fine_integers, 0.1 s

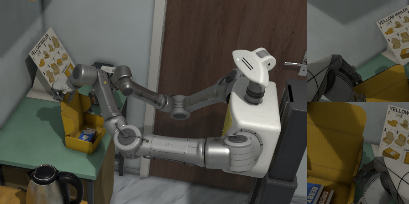R 717 -231 80, 5 34 -94, 95 -31 -6, 45, tips 14 20 134, 27 85 135, 7 77 135, -11 46 61. L 814 -101 225, 3 -21 -98, -99 12 -5, 15, tips 16 -33 134, 26 -65 136, 7 -64 136, -11 -43 72. Base. Camera 273 1370 1347, 9 -81 -58, -98 -16 8
71682,-23133,7977,-23281,-16738,-3530,4479,1357,1985,13365,2673,8467,13488,705,7701,13454,-1064,4578,6090,81435,-10104,22480,19838,-22586,2709,1490,1575,-3347,13410,2556,-6477,13587,709,-6437,13575,-1062,-4337,7169,0,0,0

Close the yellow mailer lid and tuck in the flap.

71613,-23015,6328,-23220,-16782,-3316,2981,1357,2585,13365,2574,7986,13488,704,7750,13457,-1065,4578,6194,81588,-10147,22341,19837,-22582,2684,601,1675,-3748,13410,2556,-5877,13487,709,-5837,13476,-1061,-4337,7180,0,0,2
